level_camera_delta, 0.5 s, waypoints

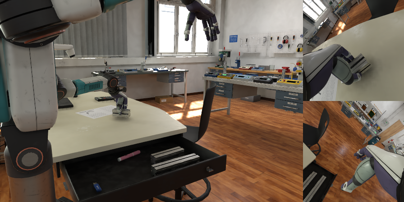R 180 -56 887, 0 100 0, 86 0 51, 93, tips 15 -10 122, 21 103 119, 4 105 123, -13 105 119, -28 101 98. L -171 337 1293, 1 100 0, -37 0 -93, 34, tips 16 -18 122, 21 -67 123, 4 -67 123, -12 -66 119, -28 -64 108. Camera 477, 0 21 98, 100 0 0

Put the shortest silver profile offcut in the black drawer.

R499500499500500500500 L527470397500477500486t500473492i500516496m500509497r500503499l501500500
